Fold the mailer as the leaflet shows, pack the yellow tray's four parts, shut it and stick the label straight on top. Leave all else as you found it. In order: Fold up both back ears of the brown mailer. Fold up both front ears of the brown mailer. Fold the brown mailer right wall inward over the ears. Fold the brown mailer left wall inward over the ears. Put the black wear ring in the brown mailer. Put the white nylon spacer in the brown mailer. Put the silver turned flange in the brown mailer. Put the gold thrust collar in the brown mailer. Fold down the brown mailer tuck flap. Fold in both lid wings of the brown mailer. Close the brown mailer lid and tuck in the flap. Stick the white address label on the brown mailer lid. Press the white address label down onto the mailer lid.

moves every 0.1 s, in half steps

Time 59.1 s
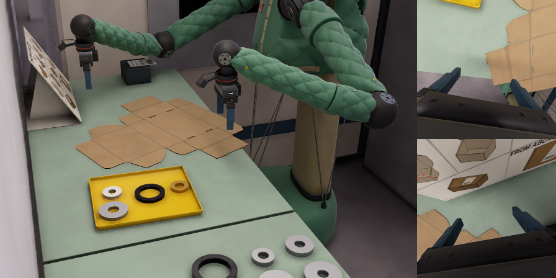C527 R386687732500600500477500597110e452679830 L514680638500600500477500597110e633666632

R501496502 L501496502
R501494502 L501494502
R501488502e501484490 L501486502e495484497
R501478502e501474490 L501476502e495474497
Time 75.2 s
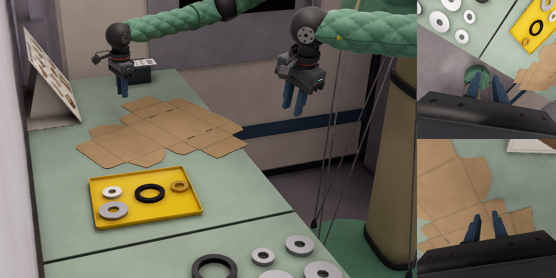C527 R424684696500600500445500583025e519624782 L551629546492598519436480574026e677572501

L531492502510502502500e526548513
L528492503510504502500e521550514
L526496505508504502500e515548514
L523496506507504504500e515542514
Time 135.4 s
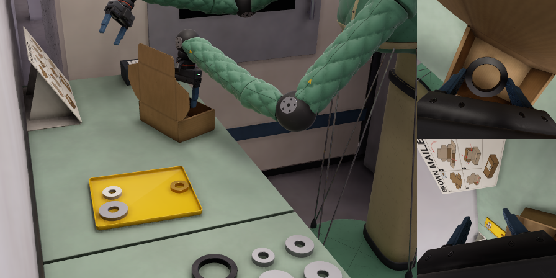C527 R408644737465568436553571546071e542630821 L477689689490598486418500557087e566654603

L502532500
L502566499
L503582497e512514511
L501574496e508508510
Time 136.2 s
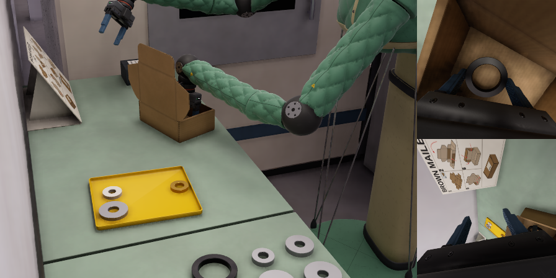C527 R408645737465568436553571546071e542630821 L477711689490598486418500557087e570659605

L502500500502502500506
hold
hold
hold
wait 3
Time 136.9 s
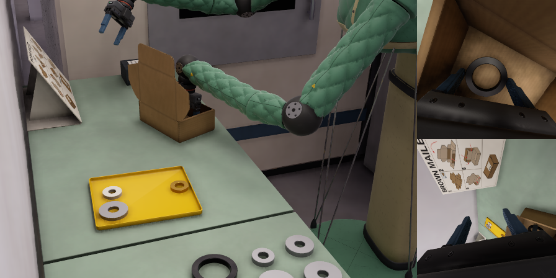C527 R408645737465568436553571546071e542630821 L477711689490599486419500558093e571659605

L502454499
L502410499
L503390497e468472496
L508398492e471474493
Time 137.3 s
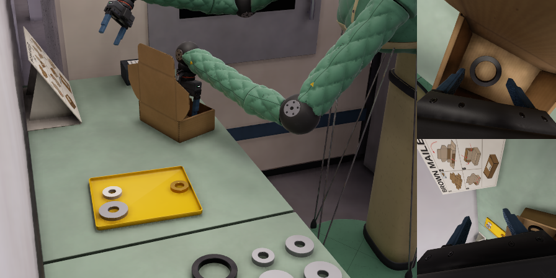C527 R408645737465568436553571546071e542630821 L478697689490599487419499558093e568656603

L520416478e486482484
R502496499 L536442464e504494470
L556466444e525504451
L567486431498498500497e541510438
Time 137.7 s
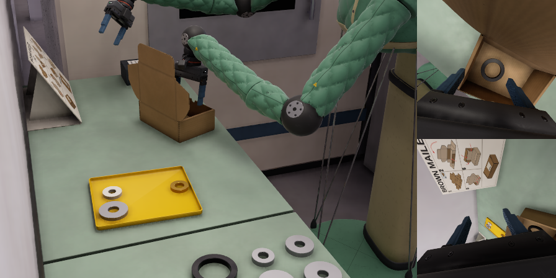C527 R408645737465568436553571546071e542630821 L484683682490599486419499558093e570655594

L573496424e550510432
L575500424e555508432
L574500420e558504428
L567498418500500500497e558500428
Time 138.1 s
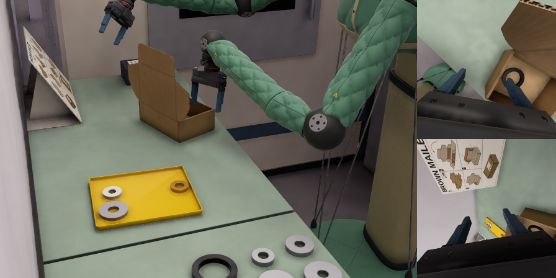C527 R408644737465568436553571546071e542630821 L500683666489598486418499557090e583657578

L558498412e557494424
L544498408e552486427
L527500402e547478430
L508500403500500498497e535472437
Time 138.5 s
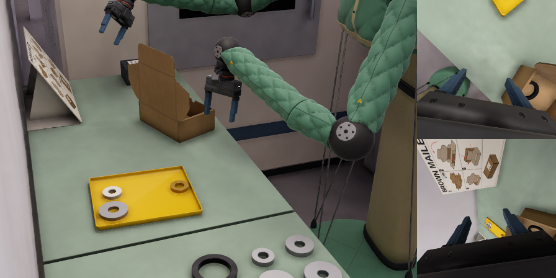C527 R408644737465568436553571546071e542630821 L509683646489598486418499558087e597654560

L483498405
L461498410
L446498414500498500500
L438500418500498500497
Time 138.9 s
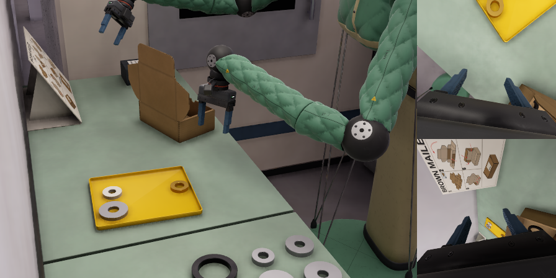C527 R408645737465568436553571546071e542630821 L503683627490599486418500557084e600648550

L429502422e475472485
L426508434e466476495
L419512438e459482508
L413514445500500502497e452486517
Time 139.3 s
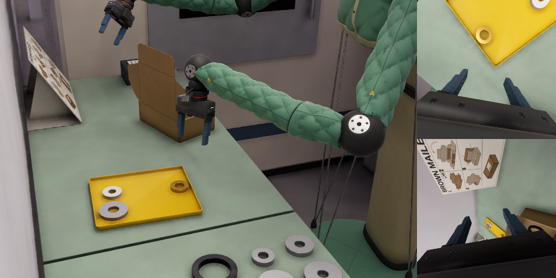C527 R408645737465568436553571546071e542630821 L486686612491599486418500557081e595643548

L414516449e448486524
L410516448e445486527
L412516448e443486531
L412516448500500502494e438484534
